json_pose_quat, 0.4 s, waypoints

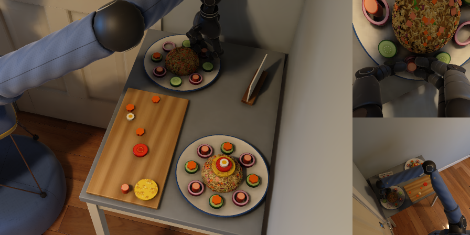R 829 -399 21, 0 2 -100, -8 100 2, 16, tips 0 -21 159, 15 17 160, -15 16 161. Base. Camera 54 -1270 1181, 36 48 -80, 81 -58 2
{"arm": {"position": [0.829, -0.399, 0.021], "rotation": [0.003, -0.041, 0.999, 0.010], "gripper": 0.016, "thumb": [0.000, -0.021, 0.159], "index": [0.015, 0.017, 0.160], "middle": [-0.015, 0.016, 0.161]}, "base": [0.000, 0.000, 0.000]}

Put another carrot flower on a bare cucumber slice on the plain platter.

{"arm": {"position": [0.828, -0.399, 0.035], "rotation": [0.002, -0.040, 0.999, 0.010], "gripper": 0.029, "thumb": [0.000, -0.026, 0.159], "index": [0.015, 0.025, 0.160], "middle": [-0.015, 0.025, 0.161]}}
